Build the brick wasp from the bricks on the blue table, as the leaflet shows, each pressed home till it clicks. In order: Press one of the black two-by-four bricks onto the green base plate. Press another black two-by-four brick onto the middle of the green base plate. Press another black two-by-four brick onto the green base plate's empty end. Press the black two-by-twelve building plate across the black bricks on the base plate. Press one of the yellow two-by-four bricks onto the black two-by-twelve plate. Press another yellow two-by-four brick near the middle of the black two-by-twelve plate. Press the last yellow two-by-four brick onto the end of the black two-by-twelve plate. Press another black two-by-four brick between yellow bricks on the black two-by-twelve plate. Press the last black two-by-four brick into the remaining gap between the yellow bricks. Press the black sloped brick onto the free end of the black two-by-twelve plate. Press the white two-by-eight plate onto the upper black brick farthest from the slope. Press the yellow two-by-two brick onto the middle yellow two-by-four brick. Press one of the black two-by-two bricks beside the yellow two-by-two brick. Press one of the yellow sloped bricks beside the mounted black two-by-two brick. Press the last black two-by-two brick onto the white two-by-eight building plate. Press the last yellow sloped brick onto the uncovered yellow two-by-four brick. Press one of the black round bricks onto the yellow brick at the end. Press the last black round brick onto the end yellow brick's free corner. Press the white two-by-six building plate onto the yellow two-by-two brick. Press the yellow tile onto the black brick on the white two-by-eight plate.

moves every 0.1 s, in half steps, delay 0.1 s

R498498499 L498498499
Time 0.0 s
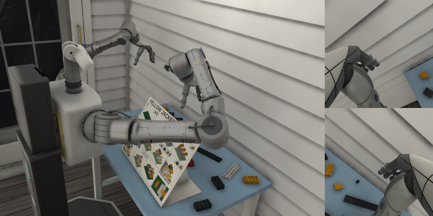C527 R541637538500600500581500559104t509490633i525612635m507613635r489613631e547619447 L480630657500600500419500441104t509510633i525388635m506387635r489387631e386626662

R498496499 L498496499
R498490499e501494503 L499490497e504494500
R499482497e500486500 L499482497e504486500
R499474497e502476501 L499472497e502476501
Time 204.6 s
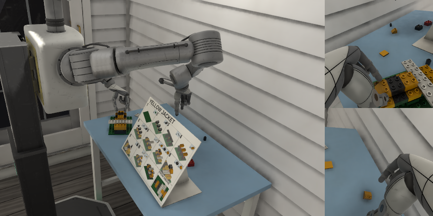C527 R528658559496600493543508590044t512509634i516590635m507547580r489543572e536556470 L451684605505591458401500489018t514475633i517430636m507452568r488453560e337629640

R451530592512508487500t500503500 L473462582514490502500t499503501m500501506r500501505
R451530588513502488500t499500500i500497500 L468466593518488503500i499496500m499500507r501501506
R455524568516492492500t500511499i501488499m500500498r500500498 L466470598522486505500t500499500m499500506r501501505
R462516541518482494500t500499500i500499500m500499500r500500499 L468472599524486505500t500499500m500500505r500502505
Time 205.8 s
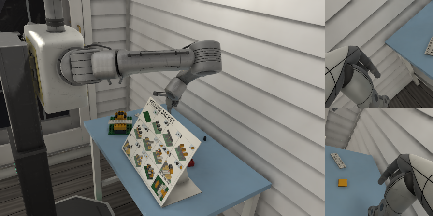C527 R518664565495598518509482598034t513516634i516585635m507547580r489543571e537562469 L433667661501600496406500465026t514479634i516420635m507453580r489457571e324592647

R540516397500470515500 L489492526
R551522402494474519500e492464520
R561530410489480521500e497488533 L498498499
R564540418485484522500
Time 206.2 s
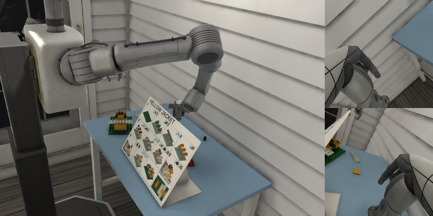C527 R525667545482597518490481598034t513516634i516585635m507547580r489543571e535552467 L431665668500600499407500464026t514479634i516420635m507453580r489457571e324588648

R556550438483484515500
R539558458482482508500
R520556478483476499500
R505550493485470494500
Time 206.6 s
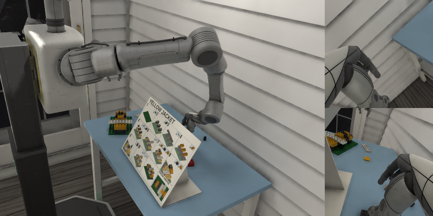C527 R536677532470595505480489597034t513516634i516585635m507547580r489543571e536557476 L432665668500600500407500464026t514479634i516420635m507453580r489457571e324588648

R495542502489472491500
R492538503491478490500
R496528500496486494500
R498514499499494497500
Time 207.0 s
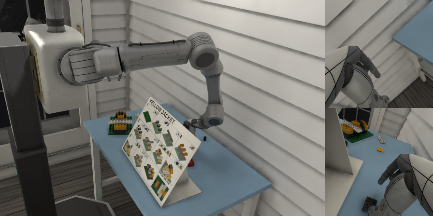C527 R536687531475596491462499593034t513516634i516585635m507547580r489543571e535563487 L431665668500600500407500464026t514479634i516420635m507453580r489457571e324588648

hold
R499498497
hold
hold
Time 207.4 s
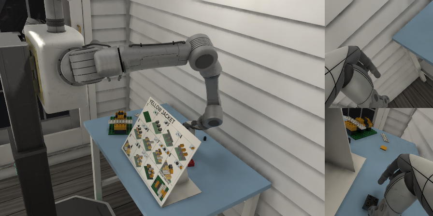C527 R536689531476597490460500592034t513516634i516585635m507547580r489543571e535564489 L431665668500600500407500464026t514479634i516420635m507453580r489457571e324588648

hold
hold
hold
R502498496
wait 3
R500516496t500504500i500497500
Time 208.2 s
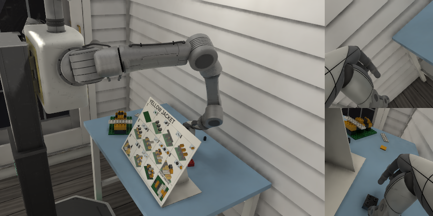C527 R536689531476597490460500592034t513516634i516585635m507547580r489543571e535564489 L431665668500600500407500464026t514479634i516420635m507453580r489457571e324588648

R500534494t501506500i500495500
R500544494
R500542496i500495500
R499534497t500503500i500496500
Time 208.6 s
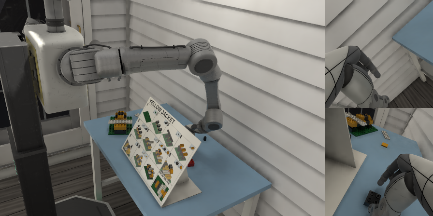C527 R537694531476597490460500592027t514521634i516581635m507547580r489543571e536569489 L431665668500600500407500464026t514479634i516420635m507453580r489457571e324588648

R499524497i500496500
R499512497t500503500i500496500
R499504497t500504500i500496500
Ri500496500
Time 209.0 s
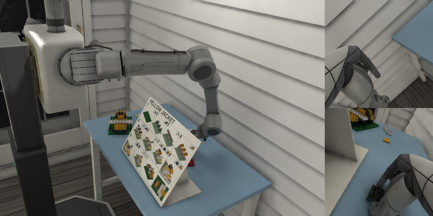C527 R536700531476596490460500592022t514524634i516577635m507546580r489543571e536575490 L431665668500600500407500464026t514479634i516420635m507453580r489457571e324588648

Rt501504500i500496500
Rt501504500i500496500
R499494497t501504500i500495500
R500478500502504501500t501512497i502488497m500501499r500500499
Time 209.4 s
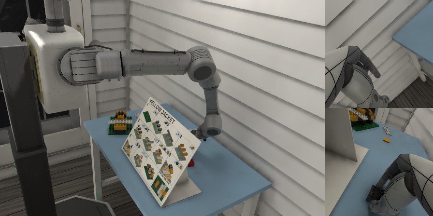C527 R536700531476597490460500592016t515528634i516573636m507546580r489543571e536575490 L431665668500600500407500464026t514479634i516420635m507453580r489457571e324588648

R500458504504510500500t502526492i504474491m500500497r500500497
R499436508508520501500t504537485i506465484m500500496
R498422510511528500500t504536485r500500497
R497408512510532502500t504537485i507464484m500500497r500500497
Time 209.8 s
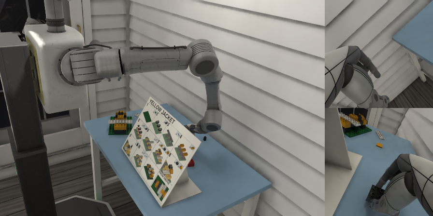C527 R536690532475597496469496595013t515530634i517571635m507547577r489544569e536568486 L431665668500600499407500464026t514479634i516420635m507453580r489457571e324588648

R492400514506534500500t504536485m500500497r500500497 L499496497
R482402529502534501500t504536485m500500497r500500497
R467412549498534499500t504537485m500500497r500501497
R456436571496536500500t504536485i507464483m500500497r500501497
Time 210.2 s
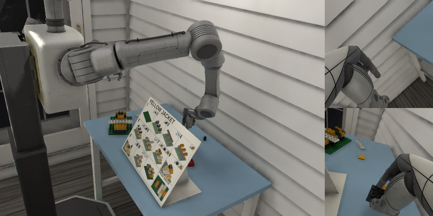C527 R534671538476597505493493599013t515530634i516571635m507547573r489544565e534551476 L431665668500600500407500464026t514479634i516420635m507453580r489457571e324588648

R447462586496536500500t504536485m500500497r500501497
R447482593496536500500t504537485m500500497
R448490595496536500500t504536485m500501498r500501498
R448494595495538502500t504536485
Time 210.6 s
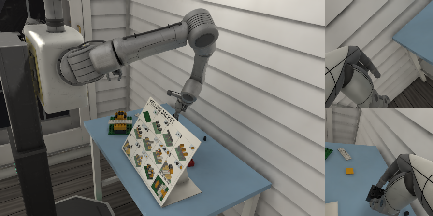C527 R524664556478597507519497598013t515530634i516571635m507547569r489545561e532543482 L431665668500600500407500464026t514479634i516420635m507453580r489457571e324588648

R446494595497538503500t504536485m500502499r500502499
R449492592499538502500t504536485
R450492585500540500500t504536485
R447494576500540500500t504536485
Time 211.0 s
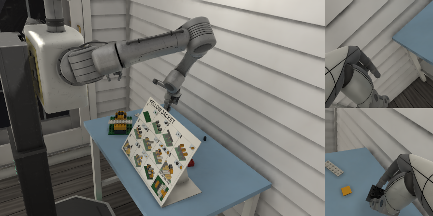C527 R514663576478597510544501590014t515530634i516571635m507549568r489547560e532550490 L431665668500600500407500464026t514479634i516420635m507453580r489457571e324588648

R442492567502540501500t504536485e494554558
R432494554502538501500t504536485e485546569
R422492542503538499500t504536485
R410494524503540499500t504536485
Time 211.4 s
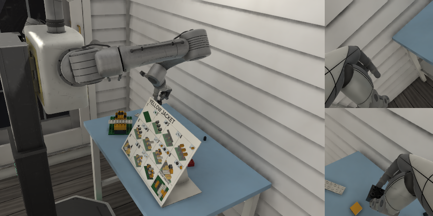C527 R501662589481597515567502574014t515530634i516571635m507549568r489547560e531561500 L431665668500600500407500464026t514479634i516420635m507453580r489457571e324588648

R404496508504540500500t504536485
R397502488504538500500t504536485
R392506473503536499500t504536485
R392510464503534499500t504536485
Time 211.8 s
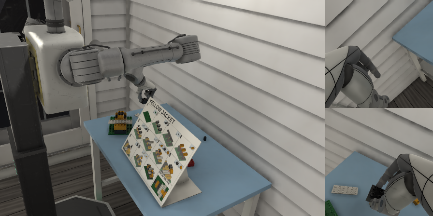C527 R481661590486597522585500552014t515530634i516571635m507549568r489547560e526569515 L431665668500600500407500464026t514479634i516420635m507453580r489457571e324588648

R393518460503532499500t504536485
R402532460502530501500t504536485
R411542464500530500500t504536485
R432552470498532499500t504536485
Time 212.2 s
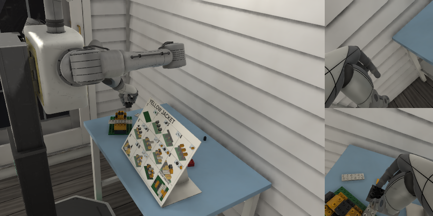C527 R461666583491596526595500532014t515530634i516571635m507549568r489547560e515581532 L431665668500600500407500464026t514479634i516420635m507453580r489457571e324588648

R453556477498532499500t504536485e441564543
R476552486498526499500t504536485e454534533
R490540494498516499500t504536485e467520521
R495526496497508501500t504536485e486516507
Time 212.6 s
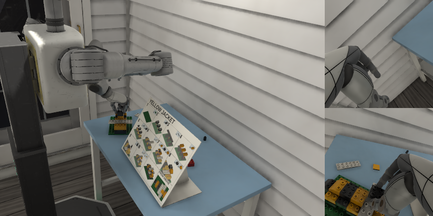C527 R453677579497596527599499512014t515530634i516571635m507549568r489547560e503594541 L431665668500600500407500464026t514479634i516420635m507453580r489457571e324588648

Rt504536485
R500502496t504536485
Rt504536485
Rt504536485
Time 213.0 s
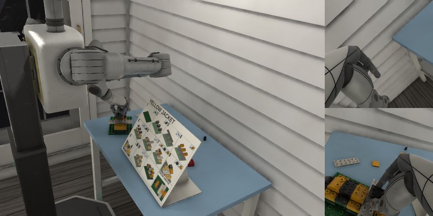C527 R452679579497597526600500510014t515530634i516571635m507549568r489547560e501596542 L432665668500600500407500464026t514479634i516420635m507453580r489457571e324588648

Rt504536485
R501498498501500498500t504536485
R503504499502502496500t504536485
R503512497504502495500t504536485
R502520496t504536485
R501522498t503536485
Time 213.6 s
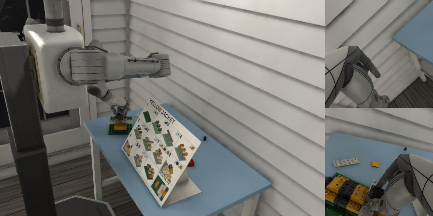C527 R453680579499596527600498509014t515530634i516571635m507549568r489547560e500597542 L431665668500600500407500464026t514479634i516420635m507453580r489457571e324588648

R500516500t503536485
R499510502t503536485
R497506501t503536485e499512497
R498504499t503536485e503516493
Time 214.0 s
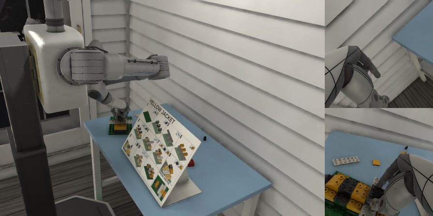C527 R453684580500596527600498509014t515530634i516571635m507549568r489547560e499599542 L431665668500600500407500464026t514479634i516420635m507453580r489457571e324588648

R499502497500500500500t503536485e503516493
R497502497t503536485
R497504497t503536485
R499508497t503536485
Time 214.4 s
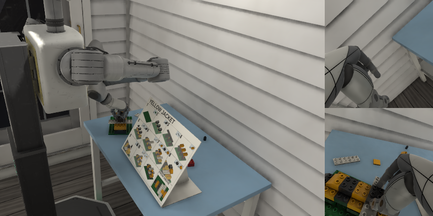C527 R453685580500596527600498509014t515530634i516571635m507549568r489547560e500602541 L431665668500600500407500464026t514479634i516420635m507453580r489457571e324588648

R499516497t503536485e498518495
R499522497t503535485e500528489
R501522498t504536485
Rt504536485
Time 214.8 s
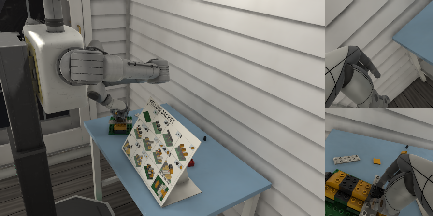C527 R453686580500596527600498509014t515531634i517571635m507549568r489547560e500604540 L431665668500600500407500464026t514479634i516420635m507453580r489457571e324588648

R501508498t504536485i506464484
R501504498t504536485
R501504498t504536485
Rt504536485
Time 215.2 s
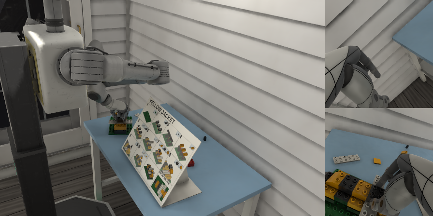C527 R453686580500596527600498509014t515530634i517571635m507549568r489547560e500604540 L431665668500600500407500464026t514479634i516420635m507453580r489457571e324588648

Rt504536485
Rt504536485
Rt503528490i504472489
R500500500t501510498i501490498
R500498500t500499500i500501500e494488508
R501496498e494484510
R499492497e497486507
